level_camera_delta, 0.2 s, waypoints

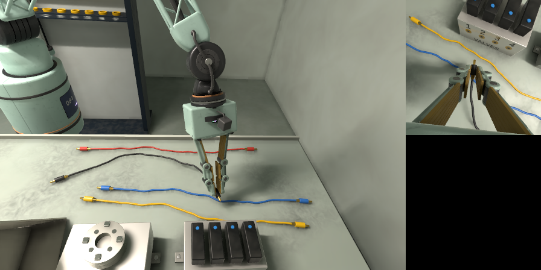R 69 526 381, 15 91 -38, -94 2 -33, 13. Camera 599, 4 66 75, 100 -6 0

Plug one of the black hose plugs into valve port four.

R462501483499523502487
